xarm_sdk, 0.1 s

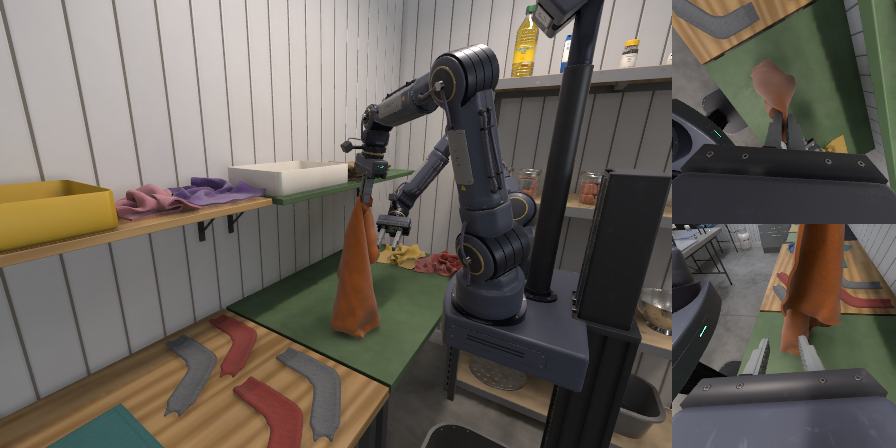R 404 -10 236, -15 84 -52, 98 18 0, 41. L 428 101 409, 18 -1 -98, 84 -53 15, 6. Base. Camera -39 904 585, 56 -79 -27, -82 -58 1
right.set_servo_cartesian([403.7, -10.1, 235.7, 179.9, -58.7, 100.2])
right.set_gripper_position(320)
left.set_servo_cartesian([428.0, 100.6, 409.0, 171.1, -4.9, 58.6])
left.set_gripper_position(49)
base.move(0.0, 0.0, 0.0)

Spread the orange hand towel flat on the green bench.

right.set_servo_cartesian([401.5, 5.9, 233.4, 179.6, -66.5, 99.5])
right.set_gripper_position(297)
left.set_servo_cartesian([427.8, 100.7, 409.3, 171.1, -4.9, 58.5])
left.set_gripper_position(50)
